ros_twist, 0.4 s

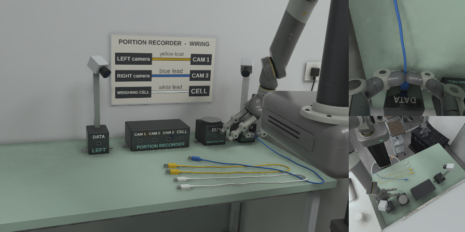R 661 -51 838, 20 8 -98, -21 98 4, 0, tips 0 -15 157, 30 125 156, 0 7 160, -30 124 157. Camera -497 476 1225, 95 -18 -25, -17 -98 4

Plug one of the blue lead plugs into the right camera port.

twist: {linear: {x: 0.013, y: 0.003, z: 0.000}, angular: {x: 0.00, y: 0.00, z: 0.00}}
gripper: {position: 0.000}
thumb: {thumb_x: 0.000, thumb_y: -0.002, thumb_z: 0.000}
index: {index_x: 0.000, index_y: 0.000, index_z: 0.003}
middle: {middle_x: 0.000, middle_y: 0.000, middle_z: 0.000}
ring: {ring_x: 0.000, ring_y: 0.003, ring_z: 0.000}
